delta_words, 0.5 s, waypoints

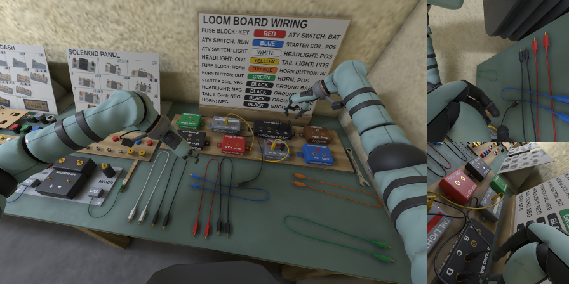R 307 422 519, 3 100 5, -91 0 40, 12, tips 13 22 104, 12 57 105, 5 36 62. L -64 397 306, 30 87 39, -75 -4 66, 7, tips 14 -25 90, 15 -54 91, 5 -36 62. Base. Head -3 43. Camera 544, 0 75 67, 100 0 0

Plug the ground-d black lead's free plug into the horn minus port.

R right 0 open 1t500500500i500500500m500500501 L right 107 down 44 near 11 tipnear 6 cw 15 tipleft 6 open 4t500503500i499498501m500500501 B500500500
